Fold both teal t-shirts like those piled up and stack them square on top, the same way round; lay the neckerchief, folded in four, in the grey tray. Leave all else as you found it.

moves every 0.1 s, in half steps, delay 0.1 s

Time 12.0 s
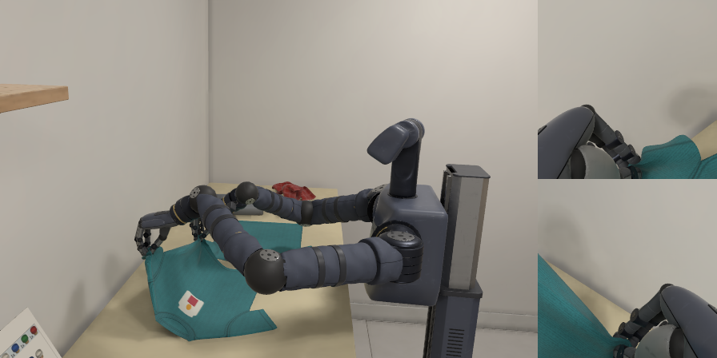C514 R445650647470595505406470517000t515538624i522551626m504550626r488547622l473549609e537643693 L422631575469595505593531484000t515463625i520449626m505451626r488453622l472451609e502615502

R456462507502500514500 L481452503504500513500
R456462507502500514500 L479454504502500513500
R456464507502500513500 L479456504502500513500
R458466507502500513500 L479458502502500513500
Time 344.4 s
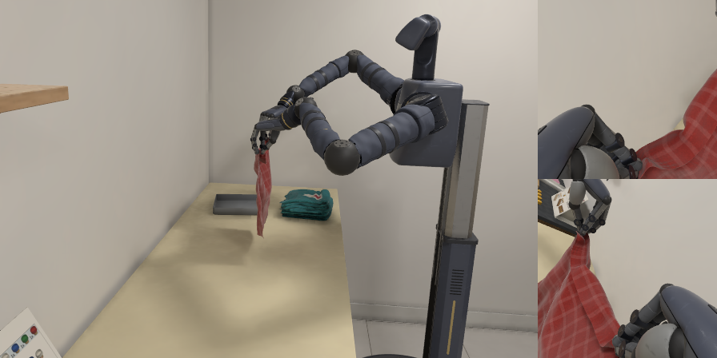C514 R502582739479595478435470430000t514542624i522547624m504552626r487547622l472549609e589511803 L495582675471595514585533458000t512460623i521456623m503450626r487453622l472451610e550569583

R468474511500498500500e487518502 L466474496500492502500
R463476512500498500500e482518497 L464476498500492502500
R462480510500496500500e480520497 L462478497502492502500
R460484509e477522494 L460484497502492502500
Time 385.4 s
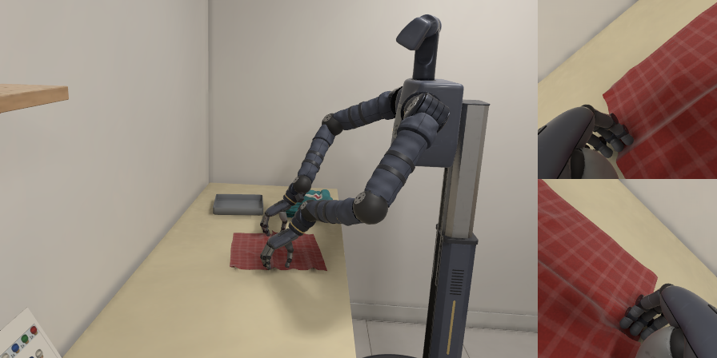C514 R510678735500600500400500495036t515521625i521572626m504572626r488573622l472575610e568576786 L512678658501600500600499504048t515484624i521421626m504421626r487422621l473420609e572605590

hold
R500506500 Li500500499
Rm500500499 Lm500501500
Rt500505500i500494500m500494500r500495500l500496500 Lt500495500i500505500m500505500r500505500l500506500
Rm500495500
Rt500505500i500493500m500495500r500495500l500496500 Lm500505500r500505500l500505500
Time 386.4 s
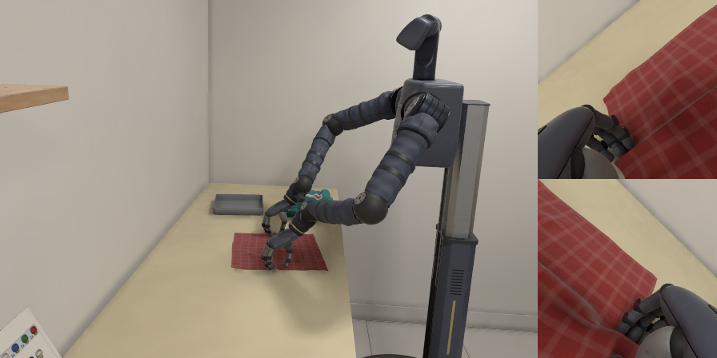C514 R510678735500600500400500495021t515527625i521562626m504563625r488564622l472567610e569576786 L512678658500600500600500504035t515479624i521428625m504429625r487430621l473429609e572605590

Rt500505500i500493500m500495500r500494500l500494500 Lt500495500i500505500m500505500r500505500l500505500
Rt500506500i499492499m500495500r500494500l500493500 Lt500495500i500505500m500505500r500505500l500505500
Rt500507500i499492499m500495500r500494500l501493499 L500508498t500495500i500505500m500505500r500505500l500505500
Rt500508499i500492498m500495500r500494500l501493499 Lt500494500i500505500m500505500r500505500l500505500
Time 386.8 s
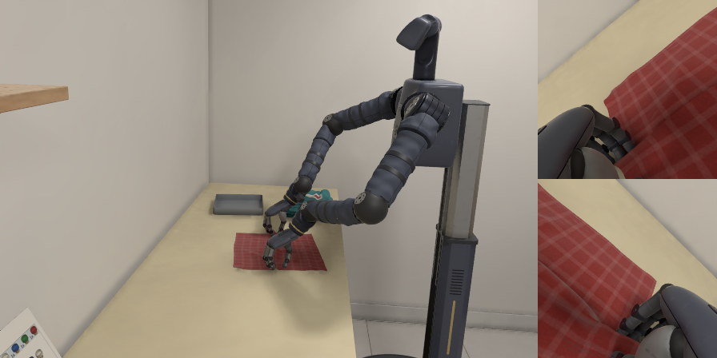C514 R510678735499600500400499495010t515531625i521555626m504557625r488557622l472560610e569576786 L512678658500600500600500504025t515475625i521433625m504435625r487436621l472435609e572605590

Rt501502499m500495500r500494500l500494500 L500508498500500502500t500494500i500505500m500505500r500505500l500505500
Rm500496500r500494500 Lt500494500i500505500m500505500r500505500l500505500
Rm500496500l500496500 Lt501494500i500505500m500505500r500505500l500505500
Rt501502500i499499500m500499501 Lt501493500i500505500m500505500r500505500l500505500
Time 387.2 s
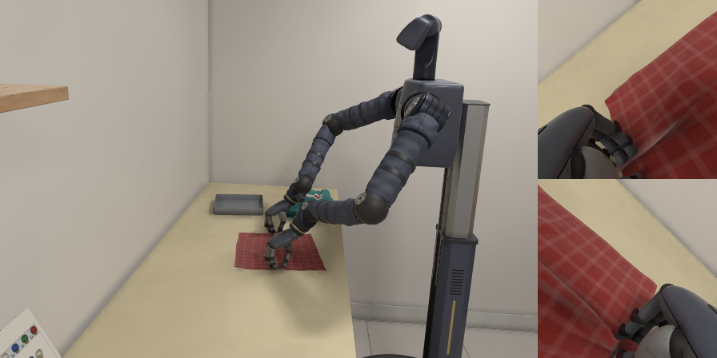C514 R510678735499600500400499495001t515533625i522549625m504550624r487550622l472552609e569576786 L512678658500600500600500504014t514470625i521439625m504441625r487442621l472441609e573605590

Rt501513497i499496499m501500500 Lt501495500i500505500m500506500r500505500l500505500
R500508500t503524491i498489495m501498498 Lt501498499i500506500m500506500r500505500l500505500
Rt504532486i498484492m501494496 L498510498i500506500m500506500r500505500l500505500
Li500506499m500506499r500505500
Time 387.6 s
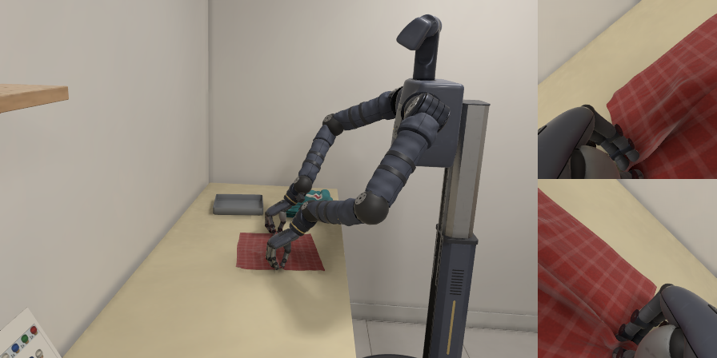C514 R510678735499600500400499495000t515535624i521549625m505549624r487547622l472549609e569576786 L512677658500600500600500504006t515467625i521445626m504447626r487448622l472448609e573605590

Rm500493497 Li500506498m500501499
Lt501485496i500506497m500503498
Lt502474491i499510495m501505497
Lt503468486i498514493m501508496
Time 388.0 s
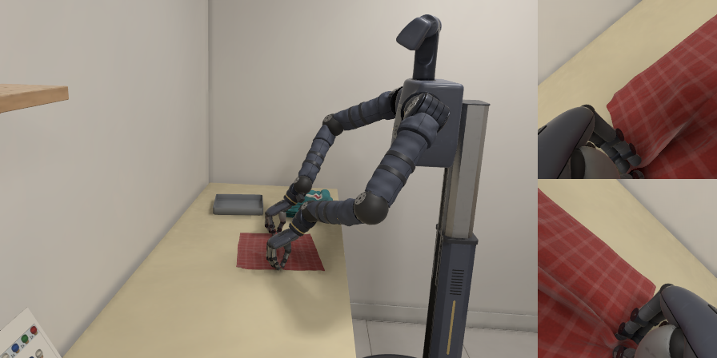C514 R510678735499600500400499495000t515537624i522550625m504549624r487547622l472549609e569576786 L512678658499600500600501504002t515467625i521451625m504450625r487453622l472451609e573605590

Lt503470487
hold
Li495514494
Lt501471487
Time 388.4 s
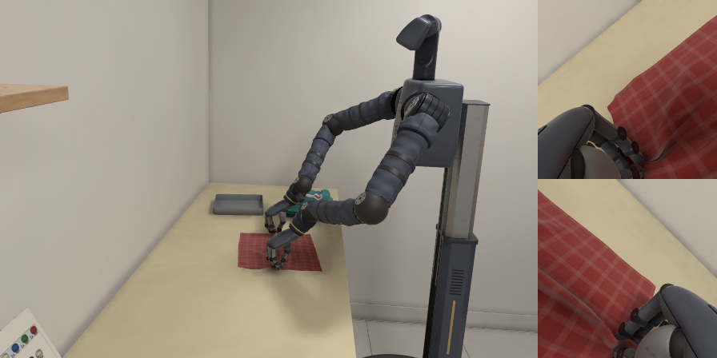C514 R510678735499600500400499495000t515537624i522550625m504548624r487547622l472549609e569576786 L512678658499600500600501504000t518463624i526451625m504451625r487453622l472451609e573605590

Li496516493
Lm501508496
hold
hold
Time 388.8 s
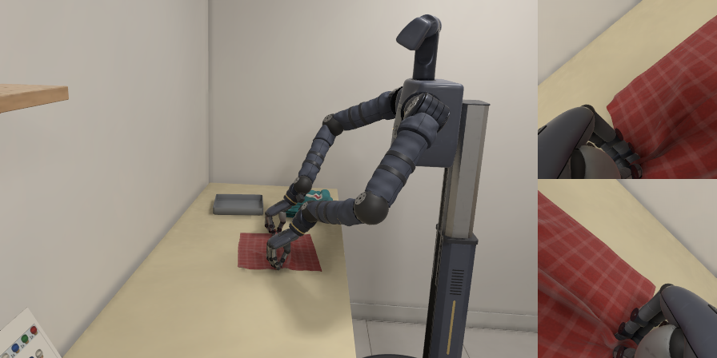C514 R510678735499600500400499495000t515537624i522550625m504548624r487547622l472549609e569576786 L512678658499600500600501504000t517461624i521448626m505451625r487453622l472451609e573605590

Lm499508496
R500504502 L500506500i497518492
R500496502 L500498500
R500486502e497486506 L500488498
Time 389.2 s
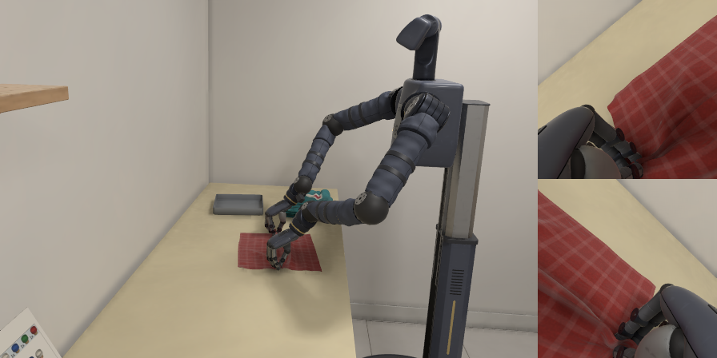C514 R510678735499600500400499495000t515537624i522550625m504549624r487547622l472549609e569576786 L512678658499600500600501504000t518461624i522448626m504452624r487453622l472451609e573605590

R500478502e497480508 L500478498i497519492
R500474500e497480508 L500472500t501473488
R500470500 L502470500
R500468502 L500468500t502472487i499520491m501507497
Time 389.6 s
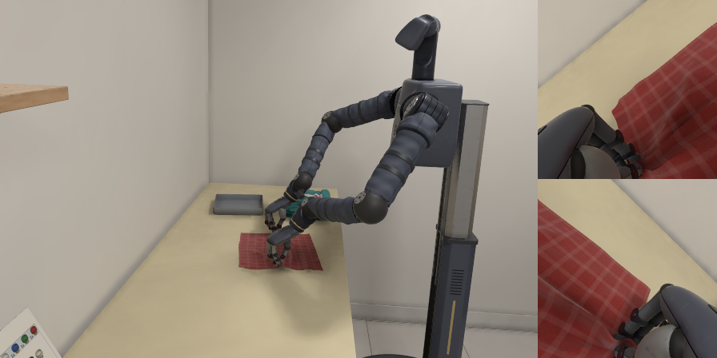C514 R510674735500600500400500495000t514538624i522550625m504549624r487547622l472549609e568573788 L512674658500600500600500504000t516460623i520447626m503453624r487453622l472451609e572604588

R500466502 L498468498500500498500i499521491
R500466500i497482492 L500466498
R498464500 L500464500t502472487e489484492
R500462500 L500462500
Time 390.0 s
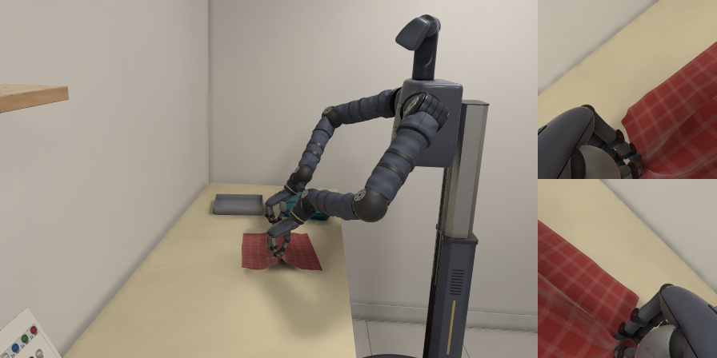C514 R510666736499600500400499495000t514538624i522550626m504549624r487547622l472549609e568568791 L512667657500600500600500504000t517460624i523447626m503454625r487453622l472451609e571602586

R500460500t505530487m501492497 L500460498m502507496
R500458500e500472510 L500458500500500502500
R498456500500500502500m500492496e500470510 L498456500
R498454500499500504500t504530486i497481491e502472511 L496454499500500502500
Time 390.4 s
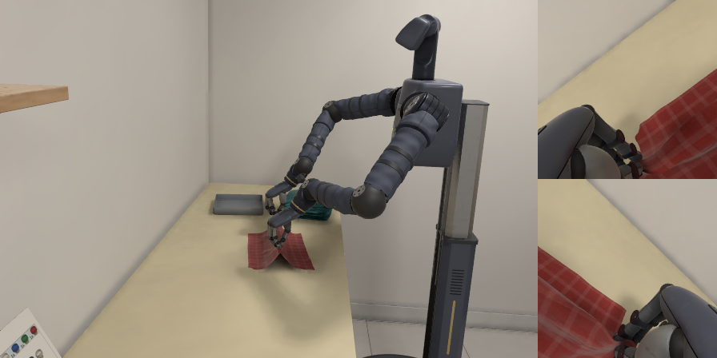C514 R510658735499600500400499495000t514538624i522550625m505548625r487547622l472549609e569562793 L512658657500600500600500504000t518459624i523447626m503454624r487453622l472451609e570598584

R498454500e504474511 L496454499499500504500
R496454501500500502500e504472511 L496454499
R494456501499500504500t505530486m502492496e503472509 L496456501500500502500
R494460499e503478507 L494460501499500504500
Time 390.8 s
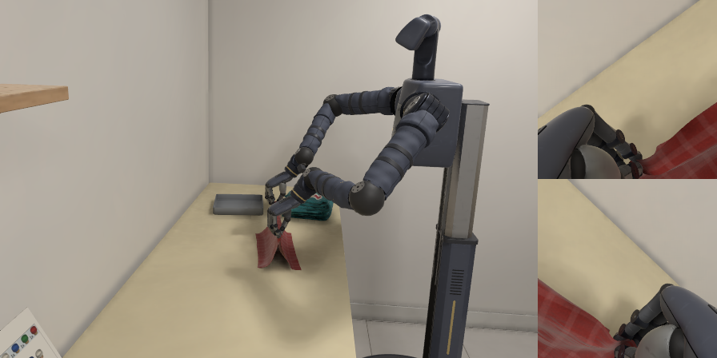C514 R509648736497600500400497495000t513538624i521550626m503548625r487547622l472549609e570556796 L511648657498600500600502504000t518459624i523447626m503454624r487453622l472451609e568596583

R492464499500500502500e503484505 L492466501
R490468498501500504500e503488505 L490470498499500504500
R490474500501500508500e502492502 L490472498499500508500
R484476499500500512500 L484474499500500512500
